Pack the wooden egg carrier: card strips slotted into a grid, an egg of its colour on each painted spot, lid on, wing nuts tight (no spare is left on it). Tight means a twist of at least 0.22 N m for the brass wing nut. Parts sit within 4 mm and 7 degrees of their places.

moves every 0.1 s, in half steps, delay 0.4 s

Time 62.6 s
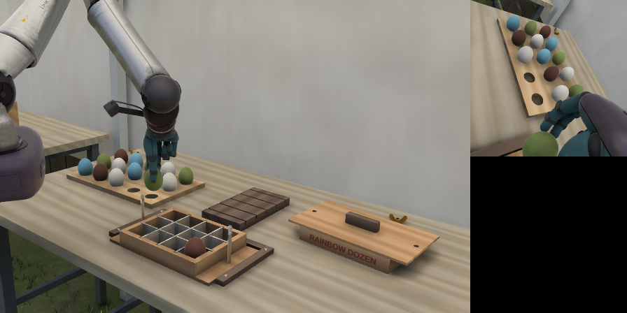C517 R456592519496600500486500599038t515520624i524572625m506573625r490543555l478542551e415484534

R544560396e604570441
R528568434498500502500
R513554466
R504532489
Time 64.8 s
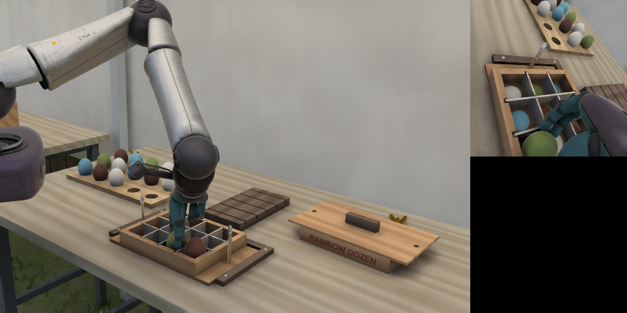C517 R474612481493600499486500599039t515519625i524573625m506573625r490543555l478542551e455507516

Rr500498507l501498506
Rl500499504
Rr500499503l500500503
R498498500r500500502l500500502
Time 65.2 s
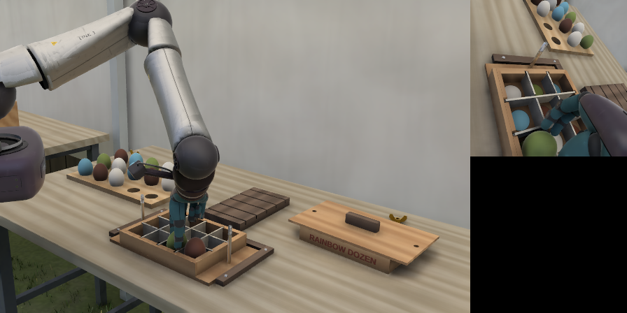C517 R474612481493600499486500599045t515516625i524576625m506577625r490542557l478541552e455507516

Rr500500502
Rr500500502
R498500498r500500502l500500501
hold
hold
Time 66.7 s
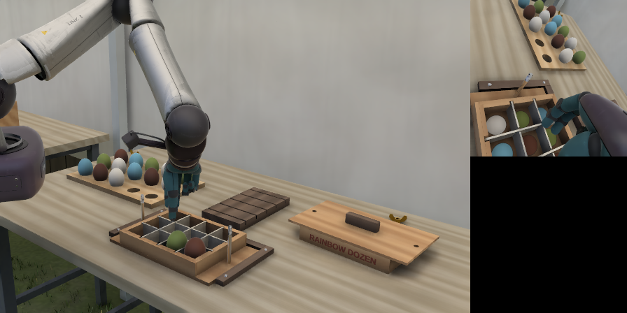C517 R469600494495600499486500599050t515515625i524579625m506579625r490541566l479539560e443496522

R439502647502500498500e387474536
R437502646502500498500e390478529
R437502646501500496500e394482522
R439502645e399486517
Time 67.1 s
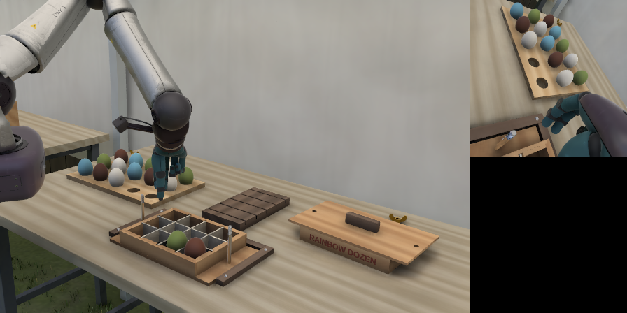C517 R460600515495600499486501599051t515514625i524580625m506580625r490541566l479539560e424489534

R439502645e407492513
R439502645503500497500e414498511
R439502647e422504510
R439502645502500498500e428508510
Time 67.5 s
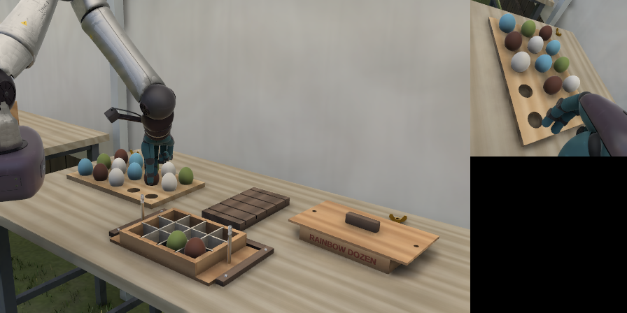C517 R449600544497600499485501599051t515514625i524580625m506580625r490541566l479539560e405485539

R438504643502500498500e435514513
R441506637501500496500e444520515
R453514609e461526517
R466522577e475528518
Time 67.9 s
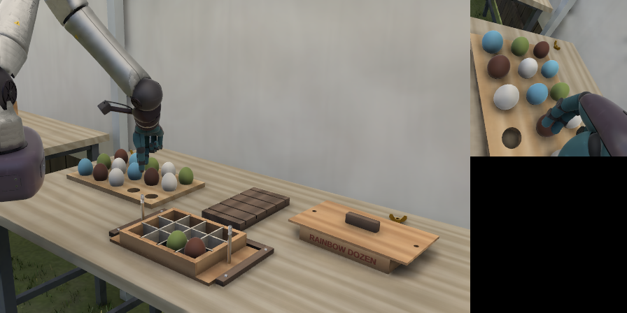C517 R440601566498600499485500599051t515514625i524580625m506580625r490541566l479539560e390485542

R483518541
hold
R497502503
hold
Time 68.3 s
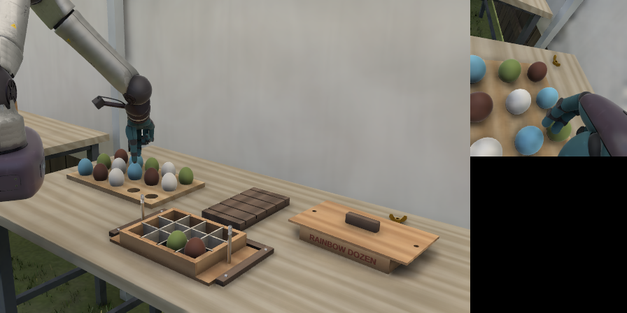C517 R430603589500600499485501599051t515514625i524580625m506580625r490541566l479539560e380488544

hold
hold
hold
hold
R501496496
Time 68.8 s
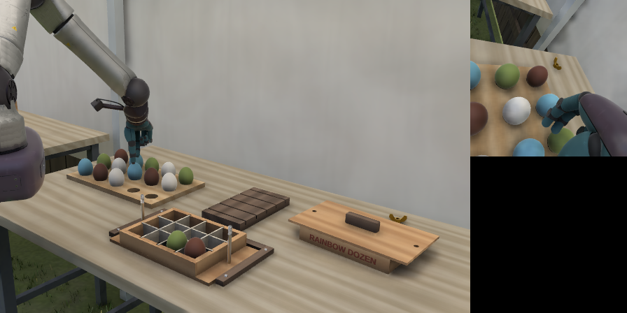C517 R428605595500600500485500599051t515514625i524580625m506580625r490541566l479539560e379490546

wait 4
R500516498
R500532498
R500546498
R500544498t500506500i500495500m500495500
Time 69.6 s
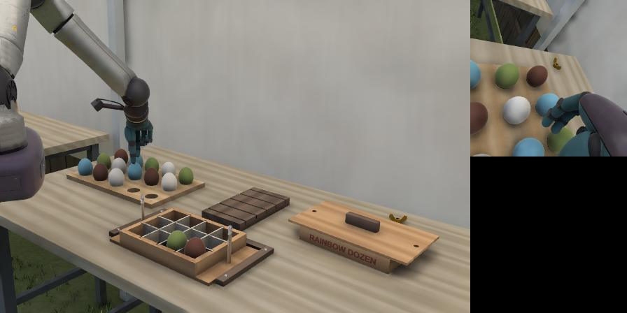C517 R428605595500600500485500599051t515514625i524580625m506580625r490541566l479539560e379490545

R499532496502500500500
R499516496i500495500m500495500
Rt500501500i500495500m500495500
R498502498t500499500i500495500m500495500
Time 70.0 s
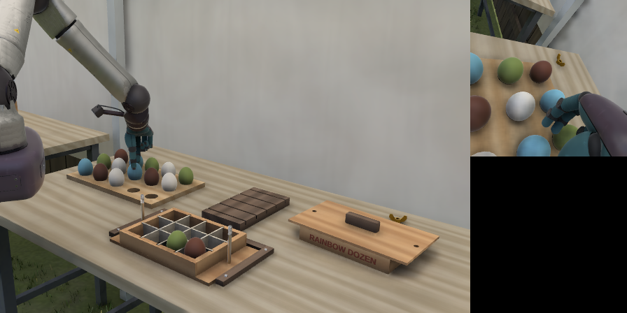C517 R429610595500600499485501599050t515514625i524580625m506580625r490541566l479539560e380493547

Ri500495500m501495500
R500500498t500504499i500500499m500499499
Rt501510499i500499500m500498499r500500499l500500498
Rt501514497i499497499m500497498r500500497
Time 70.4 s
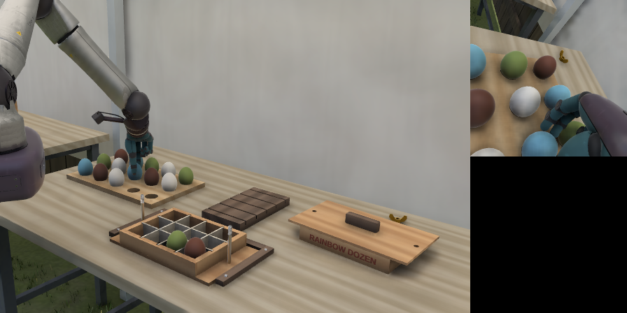C517 R429613595500600500485500599040t515519625i524574625m506574625r490541566l479539560e381496549

Rt501513498i499495500m500495499l501500497
R500496498i499494499m500494499r500500497l501501497
R500488498r500500497
R500474498l500500498e490486492
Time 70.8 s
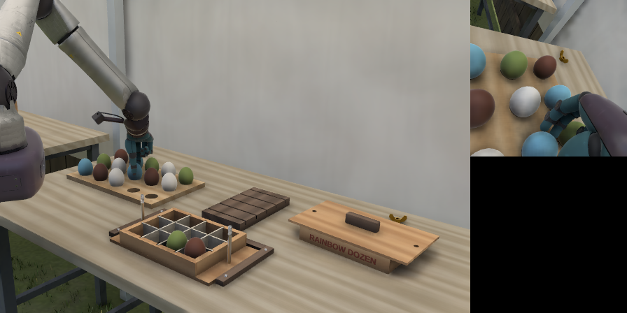C517 R429614595500600500485500599039t515519624i524573625m506572625r490541565l479539559e381496549

R505450487m500494498r500500497l500500498e490468482
R514422470500500502500e494448466
R532410441t500512498r500501497l500501498e509436457
R549420409498500502500e525440457
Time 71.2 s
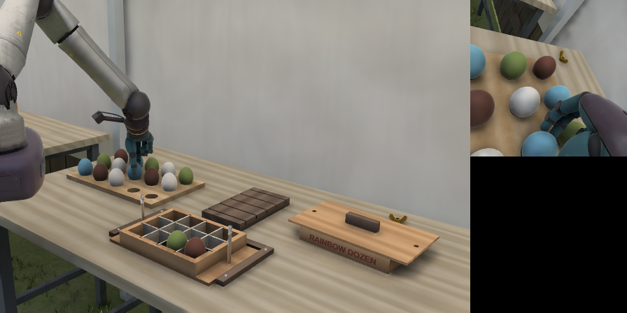C517 R429613595500600500485500599038t516520624i524572625m506573626r490541561l479540555e381496549

R564442383498500502500e543454465
R573466369r499501498l500501498e558472476
R576484364499500504500e571488486
R577494361e580500490
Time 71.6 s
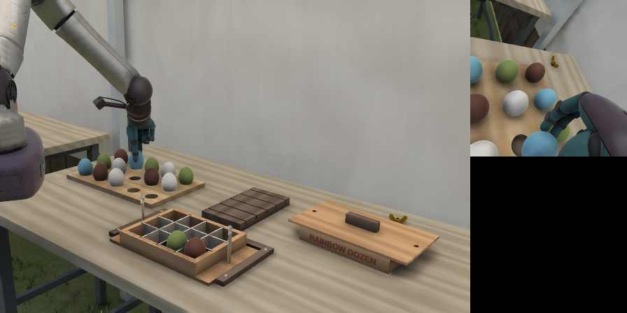C517 R432601589500600501485499599038t515520624i524572625m506572625r490541558l479540553e381488544

R577500361e587508493
R577504359e594514491
R575504360498500502500e600520489
R577504359e605524484
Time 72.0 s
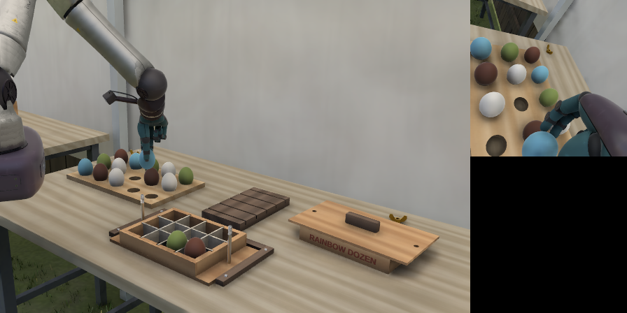C517 R444595567498600500485500599038t515520624i524572625m506572625r490542556l478541551e389482539

R577504361e610530477
R577504361500500502500e612534470
R577504359e613538464
R577504359498500502500e613540456
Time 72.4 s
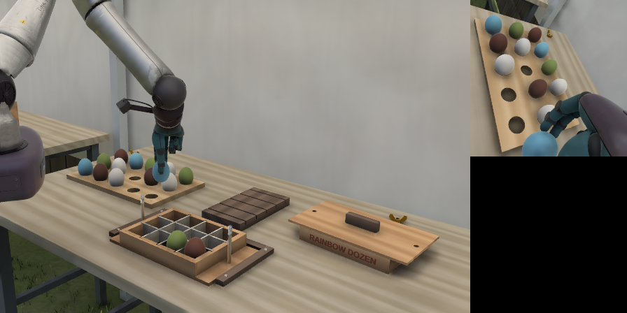C517 R457596544497600500485500599038t515520624i524572625m506572625r490542556l478541551e405483538

R575506360498500502500e611542446
R575504360498500502500e609544436
R575508362e605548429
R574514364500500502500e600552424
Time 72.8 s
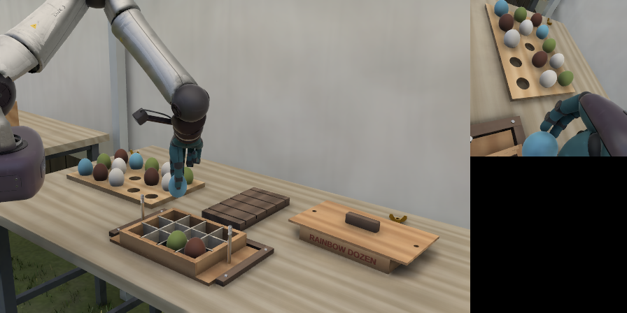C517 R469597524496600500485500599038t515520624i524572625m506572625r490542556l478541551e424488533

R562524385500500502500e586554429
R544534416
R526534451
R511522477
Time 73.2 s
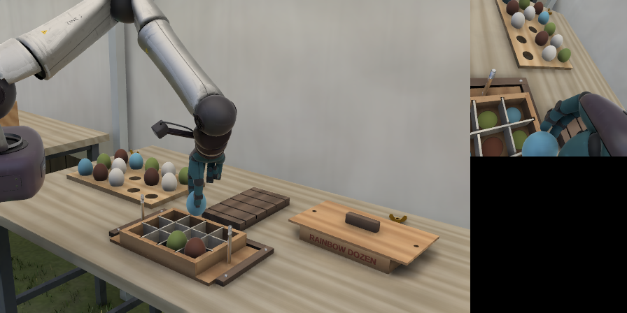C517 R482598500495600499485500599038t515520624i524572625m506572625r490542556l478541551e442496523

hold
hold
hold
hold
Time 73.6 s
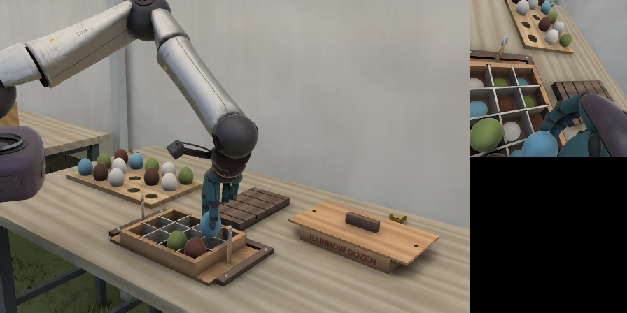C517 R491603484493600500485499599038t515520624i524572625m506572625r490542556l478541551e455504513

hold
hold
R496500501
hold
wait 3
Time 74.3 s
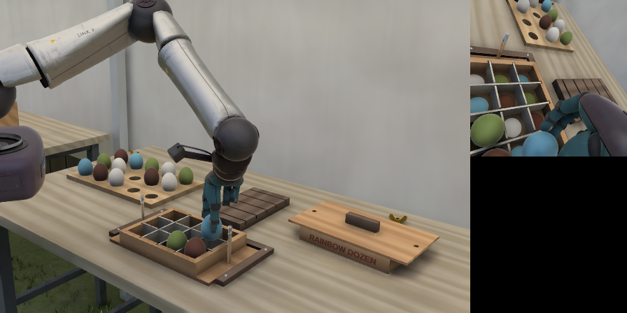C517 R492604484494600499485500599038t515520624i524572625m506572625r490542556l478541551e455505512

R500514498498500500500
R500530498
R500540498
R500540498e516534496
R499530496
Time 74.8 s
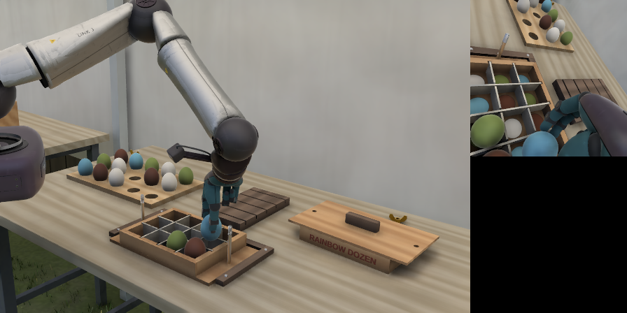C517 R491604484494600499485500599038t515520624i524572625m506572625r490542556l478541551e455505513

R498518498t501509499i500496499m500495499r500501500
Rt500503500i500498500m500498500
R498500498t500499500i500501500m500501500r500499500
Rt500497500i500503500m500503500r500499500
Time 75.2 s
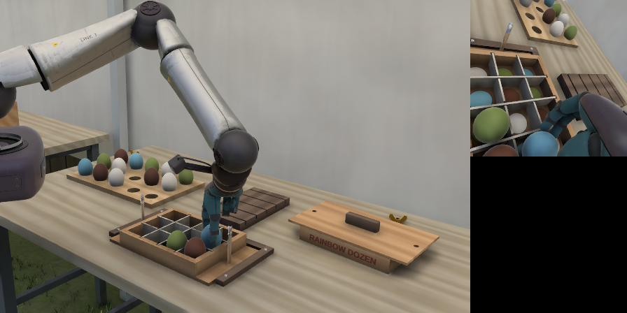C517 R491611484493600499485500599038t515520624i524572625m506572625r490542556l478541551e457508512

Rt500497500i500504500m500504500
hold
Ri500502500r500500503l500500502
Rr500499503l500499503
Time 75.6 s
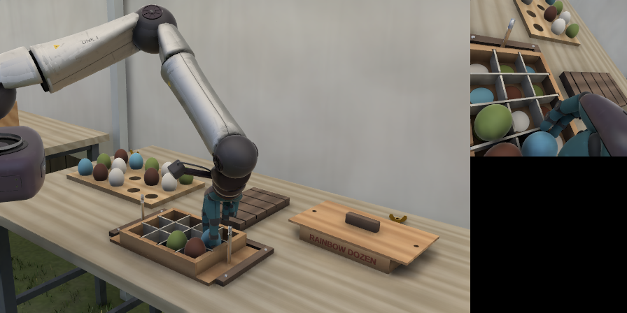C517 R491612484493600499485500599039t515519625i524573626m506573626r490542556l478541551e458510512

Rr500499507l501498506
R498486500l500499504
R498462502l500500502
R490440521r500500502l500500502
R478428554502500498500r500500502e449444538
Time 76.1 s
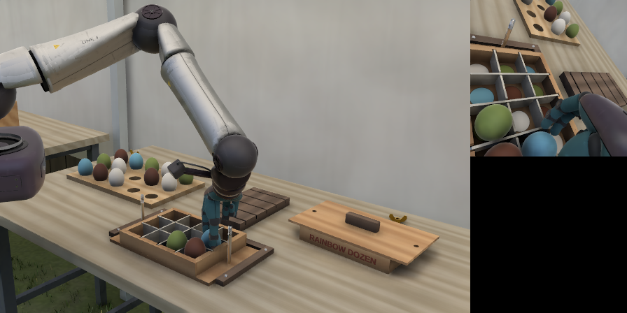C517 R491612484493600499485501599046t515516625i524577625m506577626r490541558l478541552e458510512

R462438593t500498500i500503500m500503500r500500502e428442562
R450458624502500498500l501500502e415448575
R444480640r500500501e407456577
R441494647502500498500e403462571
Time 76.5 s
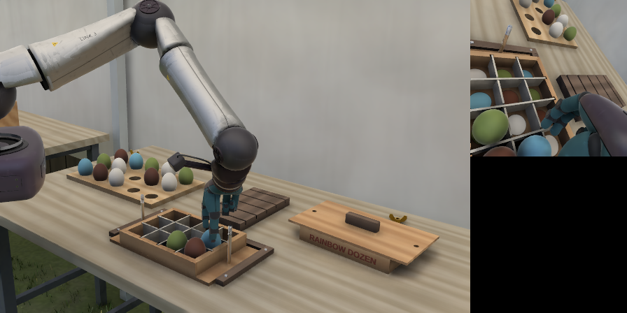C517 R491607484494600499485501599046t515516625i524577625m506577626r490540564l478540557e456506513

R440502649e402468565
R440504649501500496500e401472560
R440504649e401476553
R440504649e404480547
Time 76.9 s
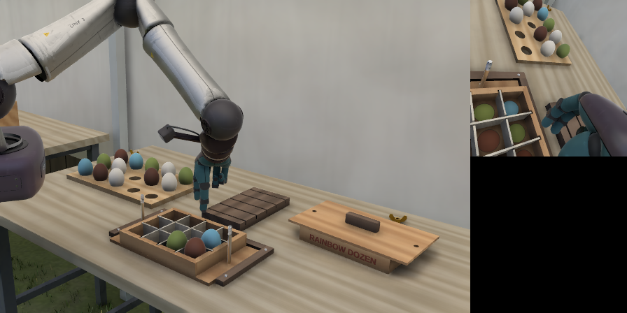C517 R484599503495600499485500599051t515514625i524580625m506580626r490540566l479539559e442497524

R440504649502500498500e407486540
R440504649501500496500e410490535
R439504647e413494532
R441506647e420500528
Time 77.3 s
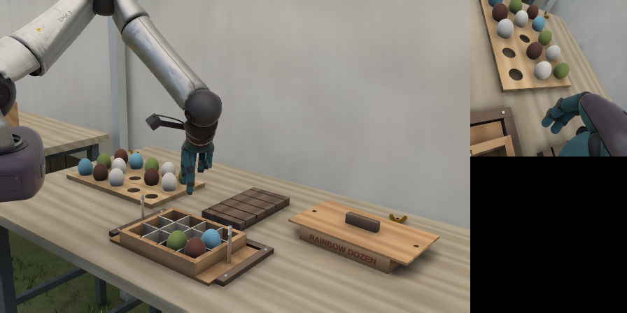C517 R474600529497600499485500599051t515514625i524580625m506580626r490540566l479539559e426492535

R449512627502500498500e438508524
R460522595e460516522
R474522557502500498500e477518517
R486514528
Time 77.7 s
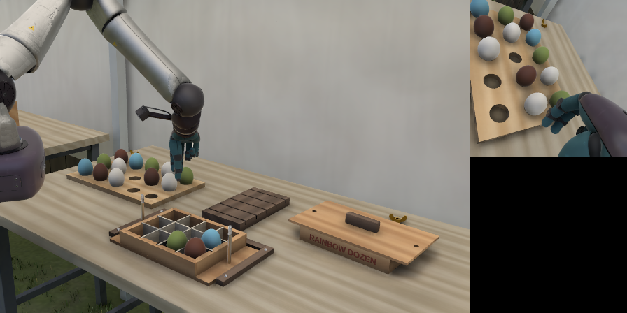C517 R464601554498600499485501599051t515514625i524580625m506580626r490540566l479539559e410490541

hold
R498500500
hold
hold
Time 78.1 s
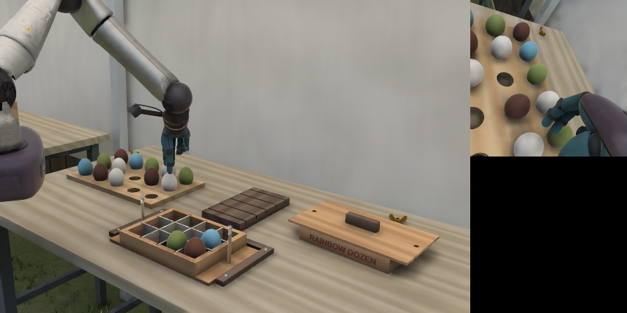C517 R457604573499600499485501599051t515514625i524580625m506580626r490540566l479540559e402492545

hold
hold
R501498496
hold
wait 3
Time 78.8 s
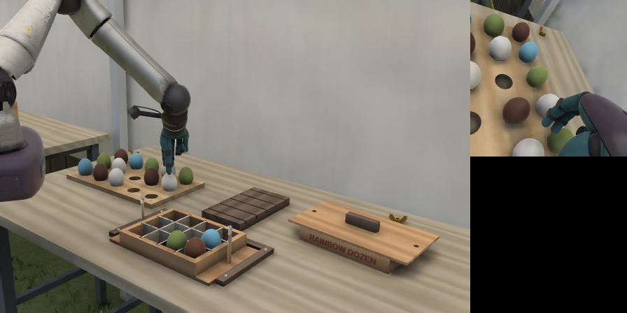C517 R457605574500600499485501599051t515514625i524580625m506580626r490540566l479540559e401493546

R500516498
R500532498
R500544498
R500544498t500506500i500495500m500494500
R498532498
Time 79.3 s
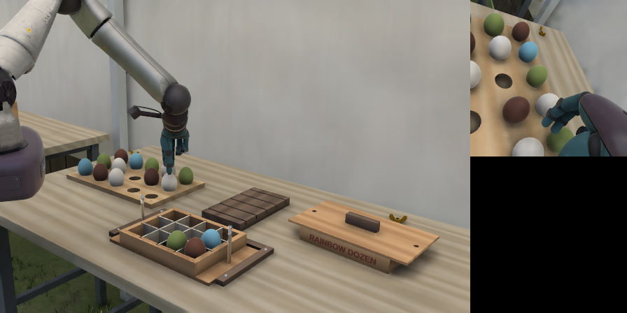C517 R457605574500600499485501599051t515514625i524580625m506580626r490540566l479540559e401493546

Ri500495500m500494500
R499506496t500505500i500495500m500494500
Rt500499500i500495500m500494500
Rt500499500i500495500m500499500
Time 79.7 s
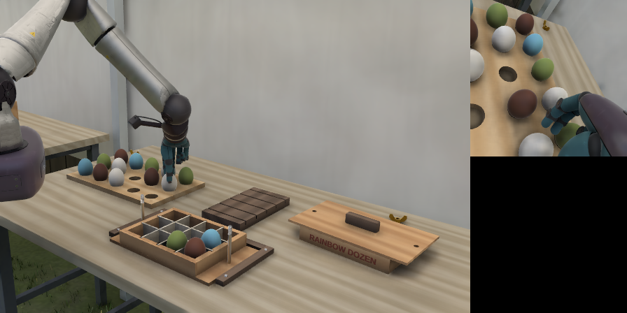C517 R457611574500600499485501599049t515515625i524579625m506579626r490540566l479540559e404497547

Rt500504499i499499500m500498499
R499500496t500510498i499498499m500496498r500500498l500500499
Rt501514498i499496499m500494498r500500497l500500497
Rt501513498i499494499m500493498
